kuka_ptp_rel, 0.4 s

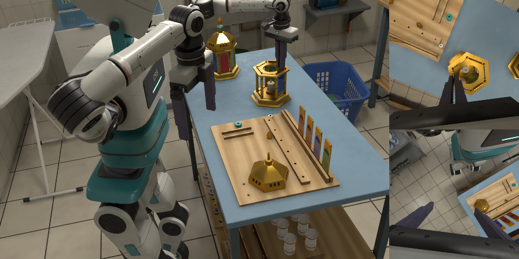R joints 155 48 -116 111 -43 100 -104, 320 -220 402, 0 0 -100, 32 95 0, 128. L joints 107 61 -109 67 -81 90 -122, 512 501 183, 0 0 -100, -80 60 0, 6. Torso joints 390. Base. Camera 534 -1049 982, -21 79 -58, 98 19 -10

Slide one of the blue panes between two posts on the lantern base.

L: PTP_REL {A1 -1.90, A2 0.27, A3 -0.17, A4 0.41, A5 -0.17, A6 -2.11, A7 0.13}
L: GRIP(0.0)
